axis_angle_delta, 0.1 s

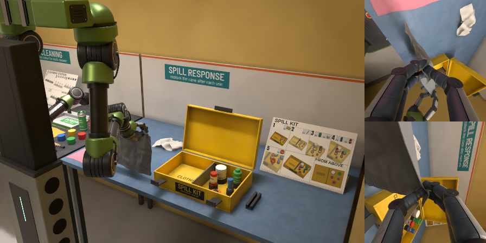R 423 -112 1090, 90 -1 -43, 43 0 90, 0, tips 0 -4 145, 12 3 148, -12 6 147. L 426 109 1090, 25 -45 -86, 88 -26 40, 0, tips 0 4 145, 12 -3 148, -12 -1 147. Base. Camera -700 -1067 1736, 78 50 -38, 54 -84 -1

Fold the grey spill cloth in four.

right position: 2.8 0.0 -2.6; rotation: 0.05 1.00 0.00 2.7; thumb: 0.0 2.3 -1.4; index: 0.0 -1.9 -1.1; middle: 0.0 -1.8 -0.9
left position: 2.7 0.1 -2.6; rotation: -0.15 0.95 0.26 1.9; thumb: 0.0 -1.9 -1.0; index: 0.0 1.8 -0.9; middle: 0.0 1.7 -0.9
base: 0.0 0.0 0.0
